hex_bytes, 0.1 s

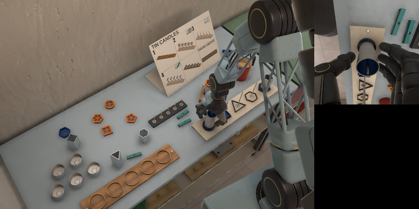R 260 1258 821, -1 100 2, -61 -2 79, 54, tips 0 -39 176, 30 37 178, 0 38 178, -30 37 178. Base. Camera 1349, 0 81 58, 100 0 0

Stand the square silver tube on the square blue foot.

8058067C7800800800A4C800800800800800800800800800800800800800800800
